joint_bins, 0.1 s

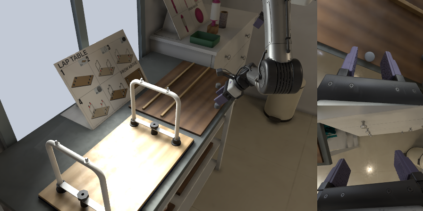R joints -56 41 14 137 -152 55 15, 201 -377 216, 42 6 -91, 14 -99 0, 94. L joints -33 37 -49 114 -47 -65 -83, 130 226 69, 59 20 -78, 32 -95 0, 50. Torso joints 540. Base. Camera -226 1188 760, 46 -65 -60, -81 -58 1

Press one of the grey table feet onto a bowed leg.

128 128 128 128 128 128 128 255 131 126 128 121 128 132 130 135 128 128 128 128
